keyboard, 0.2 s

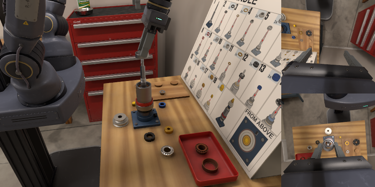R -4 215 612, -35 93 -5, -13 0 99, 41. L -27 140 1022, 0 100 0, -14 0 99, 110. Base. Camera 481, -3 52 86, 100 5 0

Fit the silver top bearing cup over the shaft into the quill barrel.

R> f16 x9
